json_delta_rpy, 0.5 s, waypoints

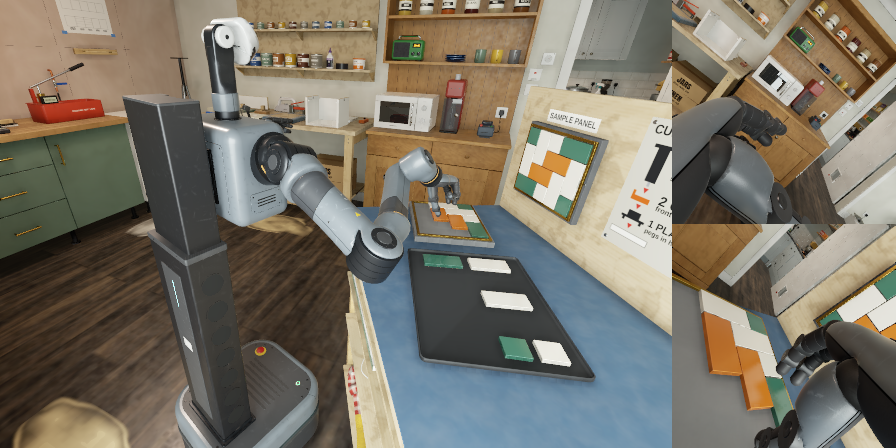R 507 -427 106, 24 -22 -94, 96 -8 27, 57, tips 17 10 124, 27 83 125, 6 84 125, -13 40 66. L 493 277 251, 67 -73 -15, -74 -67 -7, 96, tips 17 13 122, 29 -106 123, 6 -107 125, -18 -107 121. Base. Camera -432 -787 509, 68 58 -45, 66 -75 2

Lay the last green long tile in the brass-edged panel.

{"right": {"position": {"x": -109.1, "y": -56.9, "z": -14.9}, "rotation": {"roll": 1.5, "pitch": 14.3, "yaw": 32.4}, "grip": 0.60, "thumb": {"thumb_x": 0.1, "thumb_y": -0.3, "thumb_z": 0.0}, "index": {"index_x": 0.4, "index_y": 0.2, "index_z": 0.0}, "middle": {"middle_x": 0.0, "middle_y": 0.2, "middle_z": 0.0}, "ring": {"ring_x": -0.1, "ring_y": 0.3, "ring_z": -0.4}}, "left": {"position": {"x": 0.1, "y": 0.0, "z": -0.2}, "rotation": {"roll": 0.0, "pitch": 0.1, "yaw": 0.0}}}
